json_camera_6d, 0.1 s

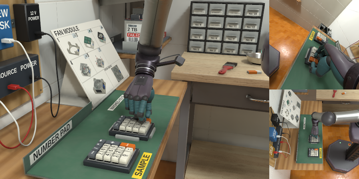R 30 94 851, 3 97 22, -33 22 -92, 10, tips 17 28 107, 18 63 108, 7 43 70, -10 41 62, -21 39 56. Base. Camera 398, 1 -95 -33
{"arm": {"position": [0.030, 0.094, 0.851], "rotation": [0.942, 0.042, -0.334, -0.335, 0.219, -0.916], "gripper": 0.010, "thumb": [0.017, 0.028, 0.107], "index": [0.018, 0.063, 0.108], "middle": [0.007, 0.043, 0.070], "ring": [-0.010, 0.041, 0.062], "little": [-0.021, 0.039, 0.056]}, "base": [0.000, 0.000, 0.000]}

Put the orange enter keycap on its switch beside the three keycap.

{"arm": {"position": [0.030, 0.093, 0.850], "rotation": [0.942, 0.042, -0.334, -0.334, 0.220, -0.917], "gripper": 0.011, "thumb": [0.017, 0.028, 0.107], "index": [0.018, 0.066, 0.109], "middle": [0.007, 0.043, 0.071], "ring": [-0.010, 0.041, 0.062], "little": [-0.021, 0.039, 0.057]}, "base": [0.000, 0.000, 0.000]}
